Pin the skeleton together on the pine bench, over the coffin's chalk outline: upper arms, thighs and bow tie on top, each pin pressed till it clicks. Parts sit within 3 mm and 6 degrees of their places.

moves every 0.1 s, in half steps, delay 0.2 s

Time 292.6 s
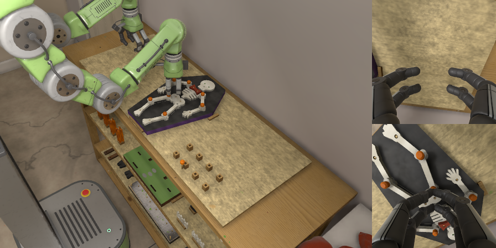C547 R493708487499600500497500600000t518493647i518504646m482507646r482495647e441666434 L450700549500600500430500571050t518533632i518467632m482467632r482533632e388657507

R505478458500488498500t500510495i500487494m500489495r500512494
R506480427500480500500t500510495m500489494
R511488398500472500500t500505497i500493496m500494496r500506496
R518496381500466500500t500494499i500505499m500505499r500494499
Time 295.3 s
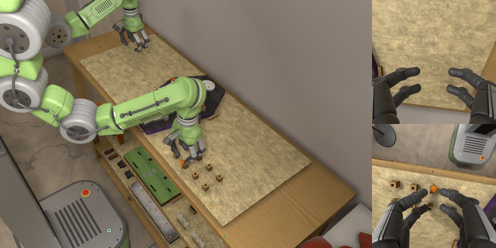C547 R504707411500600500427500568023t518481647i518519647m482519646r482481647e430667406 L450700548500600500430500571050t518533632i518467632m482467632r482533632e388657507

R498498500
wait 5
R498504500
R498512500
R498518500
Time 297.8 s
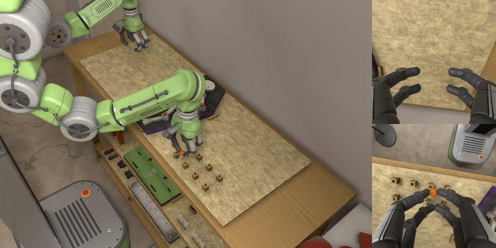C547 R504702417500600500427500568010t518486646i518512647m482506646r482495647e431664407 L450700548500600500430500571050t518533632i518467632m482467632r482533632e388657507

R491488609502500500500i500481491r500520489
R490492613
R490494613
R490492611
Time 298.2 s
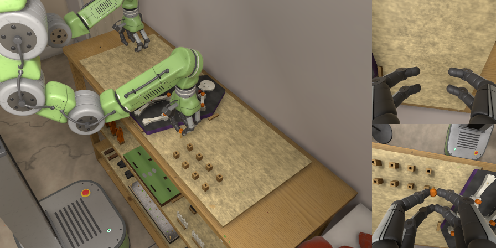C547 R502699438500600500427500568009t518486646i518512646m482506646r482496646e435663413 L450700549500600500430500571050t518533632i518467632m482467632r482533632e388657507

R490492611
R488494611
R489498609
R492504597
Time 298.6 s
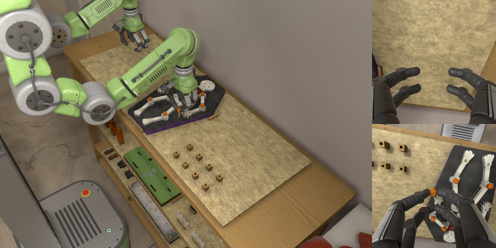C547 R501698462500600499427500569009t518486646i518512646m482506646r482496646e440662422 L450700548500600500430500571050t518533632i518467632m482467632r482533632e388657507

R495510577
R495516546
R497518520
R497514503
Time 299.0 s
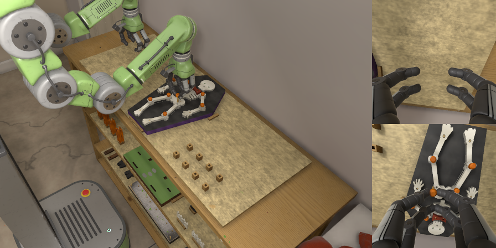C547 R499701479500600500427500568009t518486646i518512646m482506646r482496646e444662431 L450700549500600500430500571050t518533632i518467632m482467632r482533632e388657507

R499506498
Re497468497
hold
hold
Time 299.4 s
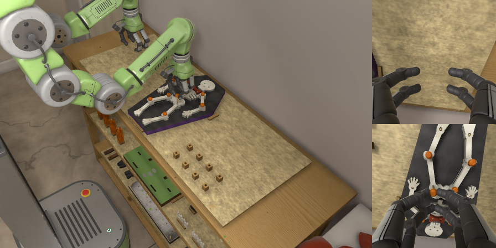C547 R499703479500600500427500568009t518486646i518512646m482506646r482496646e443663431 L450700548500600500430500571050t518533632i518467632m482467632r482533632e388657507

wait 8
R499498498
hold
hold
hold
R498500500
R496504499
R496506499
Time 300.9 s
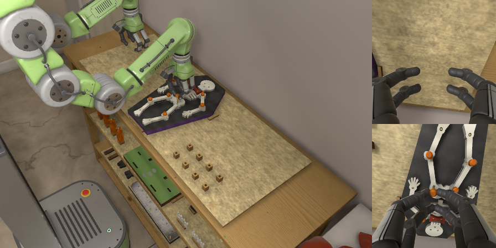C547 R499703479500600500427500569009t518486646i518512646m482506646r482496646e443663431 L450700549500600500430500571050t518533632i518467632m482467632r482533632e388657507

R499508498
R498508500
R497508497
R497508497
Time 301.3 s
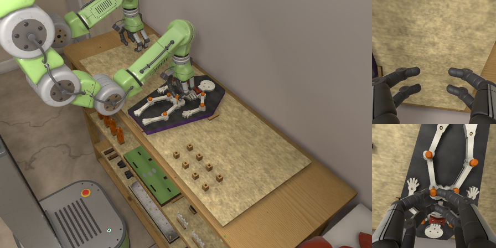C547 R499705479500600500427500569009t518486646i518512646m482506646r482496646e443664431 L450700549500600500430500571050t518533632i518467632m482467632r482533632e388657507

R499510498t500514494i500482492
R498510500
R498510500
R498508500
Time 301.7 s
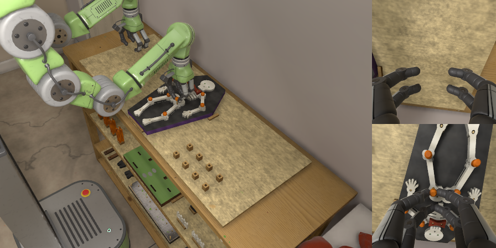C547 R499707479500600500427500569009t518487646i518512646m482506646r482496646e443665430 L450700549500600500430500571050t518533632i518467632m482467632r482533632e388657507

hold
hold
hold
R499504498
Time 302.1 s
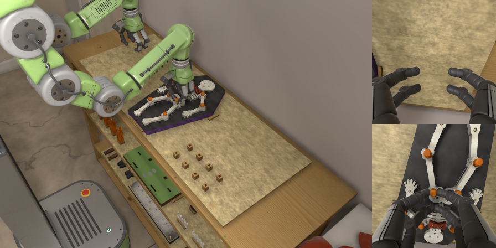C547 R499708479500600500427500569009t518487646i518512646m482506646r482496646e443665430 L450700549500600500430500571050t518533632i518467632m482467632r482533632e388657507

R499508498t500510496i500486495m500486494r500515493
R500506498t500504499i500495499m500495498r500505498
R501502496t500499500i500501500m500501500r500499500
Rt500499500r500499500
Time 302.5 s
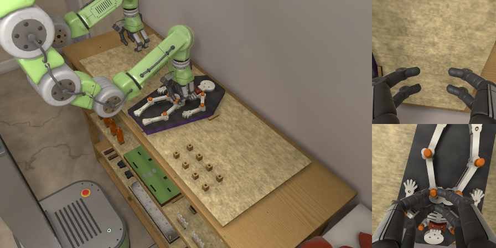C547 R499709479500600500427500568010t518486646i518513647m482507646r482495646e442665430 L450700549500600500430500571050t518533632i518467632m482467632r482533632e388657507

Rt500498499i500501499m500501499r500498499
Rt500498500i500502500m500502500
R498498500t500496500i500503500m500503500r500497500
Rt500498500m500503500
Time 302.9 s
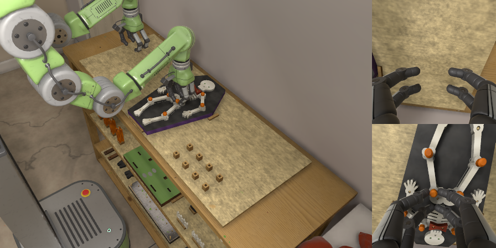C547 R499709479500600500427500569015t518484646i518515647m482509646r482493646e442666430 L450700549500600500430500571050t518533632i518467632m482467632r482533632e388657507

Rm500506500r500494500
Rt500501500m500506500r500491500
Rt500501501
Rm500503501
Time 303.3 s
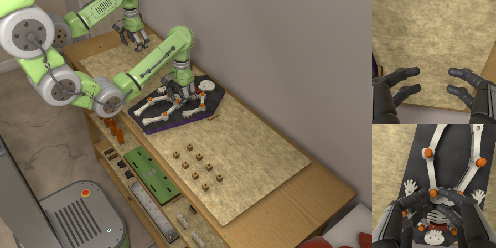C547 R499709479500600500427500568019t518482646i518517647m482515646r482486646e442666430 L450700549500600500430500571050t518533632i518467632m482467632r482533632e388657507

R499496498
R499480498
R496466499t500503500i500497500m500497500r500502500
R496470499t500505500i500494500m500494500r500504500
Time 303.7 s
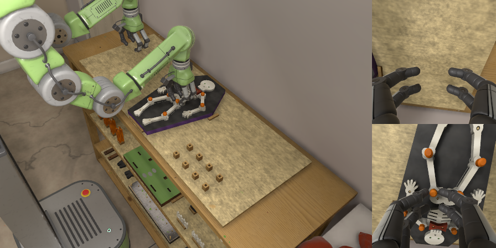C547 R500707479500600500427500569018t518483647i518517647m482517647r482483646e443665430 L450700549500600500430500571050t518533632i518467632m482467632r482533632e388657507

Rt500505500
Rt500505500i500494500m500494500r500504501
Rt500505500i500494500m500494500r500504501
Rt500505500i500494500m500494500r500505500
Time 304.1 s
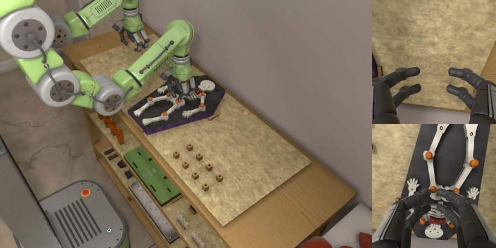C547 R499704479500600500427500568006t518489647i518511647m482511647r482486647e443664430 L450700549500600500430500571050t518533632i518467632m482467632r482533632e388657507

R499500498t500505500i500494500m500494500r500506500
R499502498t500504500r500506500
R499504498t500502499i500496498m500497499r500503499
R498508500t500505498i500492497m500494497r500506497
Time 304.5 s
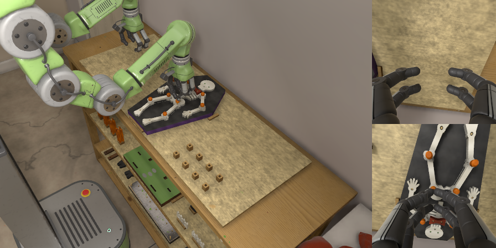C547 R499705479500600500427500569000t518493647i518507648m482506647r482492648e443664430 L450700549500600500430500571050t518533632i518467632m482467632r482533632e388657507

R498512500t500508497i500488495m500489495r500510495
R499518498
R499522498
R499522496t500507497
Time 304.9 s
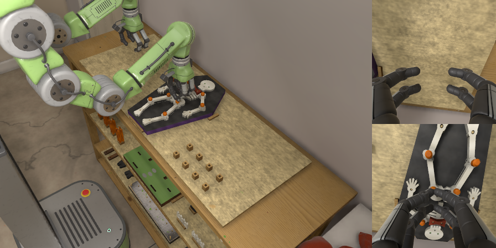C547 R499706479500600500427500569000t518495647i518507648m482504647r482493647e443665430 L450700548501600500430500571050t518533632i518467632m482467632r482533632e388657507

R499518496
R497518495
R497520495
hold
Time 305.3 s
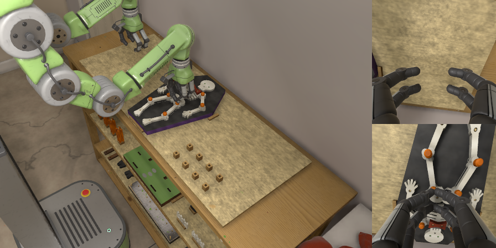C547 R499708479500600500427500569000t519495647i518507648m482504647r482493647e443665430 L450700548501600500430500571050t518533632i518467632m482467632r482533632e388657507

hold
R499508496
R499498496
R500488492
R502480484t500506497m500491496r500509496
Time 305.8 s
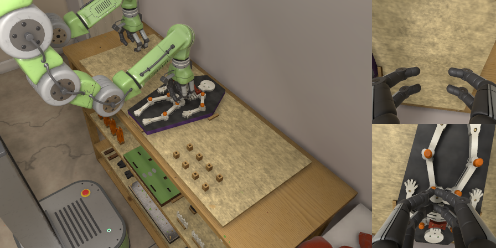C547 R499708479500600500427500569000t519495647i518507648m482504647r482493647e443665430 L450700549500600500430500571050t518533632i518467632m482467632r482533632e388657507

R504472462t500498499i500497497m500500498r500501498
R506468437t500483500i500514499m500516500r500486500
R511470408t500475500i500526499m500527500r500476500
R516474388t500477500i500525501m500525501r500477501
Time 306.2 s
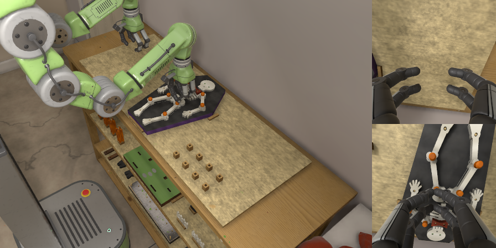C547 R501703472500600501427500569002t518490647i518508646m482508646r482490646e442665427 L450700549500600500430500571050t518533632i518467632m482467632r482533632e388657507

R518478379i500516500
R520478379
R519478385t500499500
R514480394
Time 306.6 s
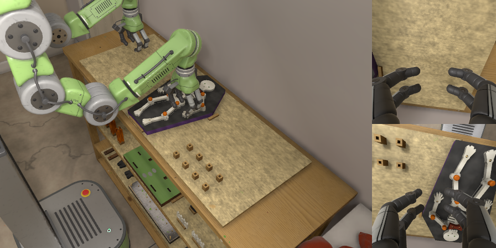C547 R504698451500600501427499568048t518467647i518532647m482531647r482469647e439663417 L450700548500600500430500571050t518533632i518467632m482467632r482533632e388657507

R510484420
R507490448
R503494474
Re491456496
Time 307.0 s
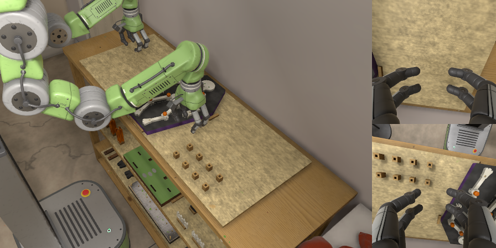C547 R507695431500600501427499568050t518467647i518533647m482532647r482467647e438660412 L450700548500600500430500571050t518533632i518467632m482467632r482533632e388657507

hold
Re492458498
hold
hold
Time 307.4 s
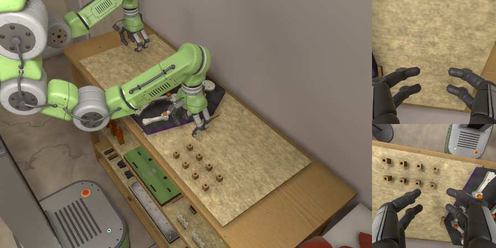C547 R507695430500600500427500568050t518467647i518533647m482532647r482467647e438660411 L450700549500600500430500571050t518533632i518467632m482467632r482533632e388657507

hold
hold
hold
hold
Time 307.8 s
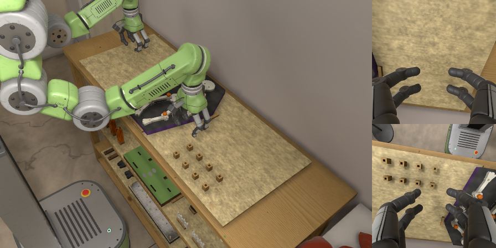C547 R507694430500600500427500568050t518467647i518533647m482532647r482467647e438660411 L450700548500600500430500571050t518533632i518467632m482467632r482533632e388657507

hold
hold
hold
hold
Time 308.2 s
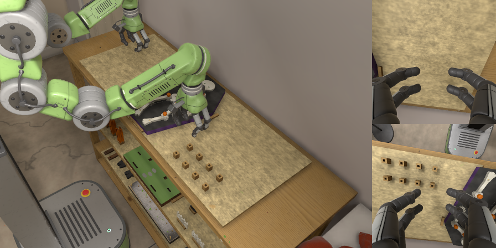C547 R507695430500600500427500568050t518467647i518533647m482532647r482467647e438660411 L450700548500600500430500571050t518533632i518467632m482467632r482533632e388657507

done
